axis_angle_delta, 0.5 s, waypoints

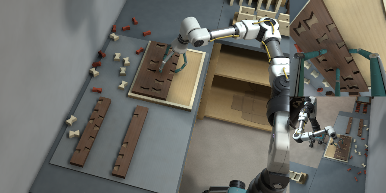R 602 -443 856, 30 5 -95, -50 86 -11, 87, tips 0 -50 199, 44 25 199, -43 25 200. Base. Camera 389 891 2259, 15 -61 -78, -96 -27 2

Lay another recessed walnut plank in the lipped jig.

position: -0.6 0.0 2.8; rotation: -0.19 0.98 0.00 1.0; gripper: 8.4; thumb: 0.0 -0.1 0.0; index: -0.4 -0.3 0.1; middle: -0.1 0.0 0.0
base: 0.0 0.0 0.0
